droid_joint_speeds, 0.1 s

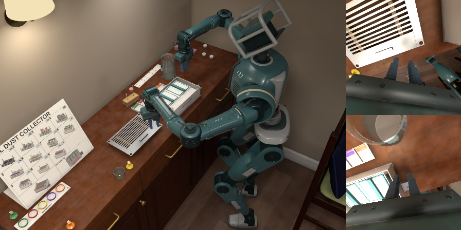R joints 99 58 -96 111 -85 89 -94, 427 -256 111, 0 0 -100, -56 -83 0, 22. L joints 85 39 -83 89 86 -94 -10, 513 194 89, 0 -1 -100, -86 -51 1, 25. Torso joints 375. Base. Camera 169 1394 1359, 15 -70 -70, -99 -17 -4

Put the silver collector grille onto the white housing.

[-0.03, 0.67, 0.04, 0.04, -0.08, 0.05, -0.34, 0.80, -0.06, -0.19, -0.06, -0.55, -0.09, 0.03, -2.04, 0.77, 0.000, 0.000, 0.000, 0.00]
